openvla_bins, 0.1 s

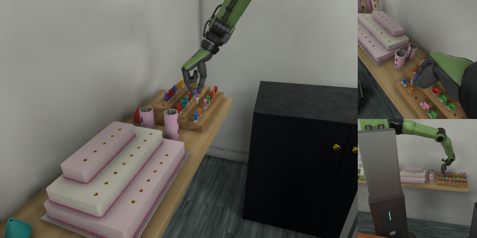R 58 -98 884, 12 95 30, -99 11 5, 0, tips 15 37 124, 16 57 126, 6 44 67, -10 41 59. Base. Camera 478, -4 -88 -48

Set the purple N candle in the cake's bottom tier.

120 139 109 120 124 127 1 128 128 128 128 128 128 128 128 128 128 129 127 128 128 128
